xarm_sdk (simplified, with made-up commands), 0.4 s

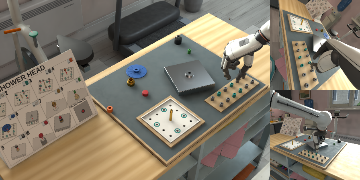R 495 -171 939, 0 0 -100, 71 71 -1, 6, tips 22 47 177, 22 86 178, 9 62 105, -14 57 94, -30 56 85. Base. Camera -118 938 2008, 54 -48 -69, -67 -75 0
arm.set_servo_cartesian([494.9, -171.4, 939.3, -179.7, 0.0, 134.9])
arm.set_gripper_position(40)
arm.move_thumb(21.8, 46.7, 176.9)
arm.move_index(22.1, 86.5, 177.8)
arm.move_middle(9.0, 62.3, 105.5)
arm.move_ring(-13.9, 56.8, 93.5)
arm.move_little(-30.2, 55.6, 84.6)
base.move(0.0, 0.0, 0.0)

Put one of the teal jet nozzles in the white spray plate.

arm.set_servo_cartesian([494.4, -170.1, 928.7, -179.7, 0.0, 134.9])
arm.set_gripper_position(39)
arm.move_thumb(21.8, 46.6, 176.9)
arm.move_index(21.9, 87.2, 178.4)
arm.move_middle(8.9, 62.1, 105.4)
arm.move_ring(-14.0, 56.9, 93.4)
arm.move_little(-29.9, 55.7, 84.6)
